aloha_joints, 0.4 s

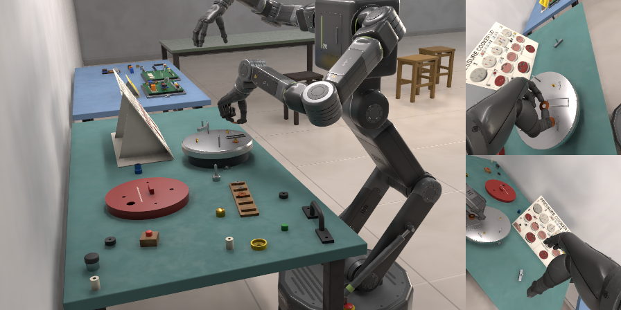R joints 73 83 -47 119 91 -78 16, 394 -347 358, 0 0 -100, 94 34 0, 96, tips 15 -12 123, 21 106 124, 4 106 125, -13 107 122, -28 104 102. L joints 55 26 -69 108 52 -66 15, 407 -31 120, 0 0 -100, -51 86 0, 9, tips 18 -30 107, 18 -62 108, 6 -45 65, -10 -42 57, -22 -41 52. Torso joints 350. Base. Camera 840 1575 609, -24 -91 -34, -96 27 -5
[0.961, 0.446, -1.210, 1.881, 0.900, -1.158, 0.260, 0.09, 0.018, -0.030, 0.107, 0.018, -0.062, 0.108, 0.006, -0.045, 0.065, -0.010, -0.042, 0.057, -0.022, -0.041, 0.052, 1.282, 1.446, -0.819, 2.071, 1.581, -1.365, 0.283, 1.00, 0.015, -0.012, 0.123, 0.021, 0.106, 0.124, 0.004, 0.106, 0.125, -0.013, 0.107, 0.122, -0.028, 0.104, 0.102, 0.350, 0.000, 0.000, 0.000]

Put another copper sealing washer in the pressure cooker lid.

[0.975, 0.235, -1.249, 1.697, 0.811, -1.149, 0.299, 0.00, 0.018, -0.032, 0.105, 0.018, -0.058, 0.106, 0.007, -0.045, 0.065, -0.010, -0.041, 0.058, -0.021, -0.041, 0.052, 1.283, 1.444, -0.819, 2.073, 1.579, -1.367, 0.287, 1.00, 0.015, -0.012, 0.123, 0.021, 0.106, 0.124, 0.004, 0.106, 0.125, -0.013, 0.107, 0.122, -0.028, 0.104, 0.102, 0.350, 0.000, 0.000, 0.000]
